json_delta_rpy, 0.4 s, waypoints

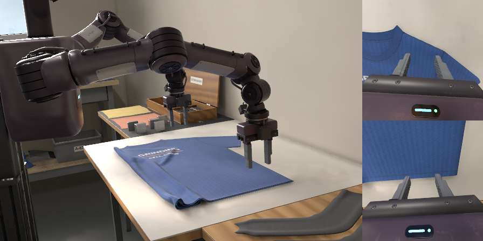R 635 -132 896, 0 0 -100, 97 22 0, 53. L 501 470 897, 0 0 -100, 97 22 0, 52. Base. Camera 238 -1248 1307, 15 96 -22, 98 -17 -8

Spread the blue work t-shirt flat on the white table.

{"right": {"position": {"x": 7.2, "y": 0.3, "z": -61.0}}, "left": {"position": {"x": 6.2, "y": -3.7, "z": -61.4}, "rotation": {"roll": 0.0, "pitch": -0.1, "yaw": 0.0}}, "base": {"forward": 0.0, "left": -0.1, "turn_left": 0.0}}
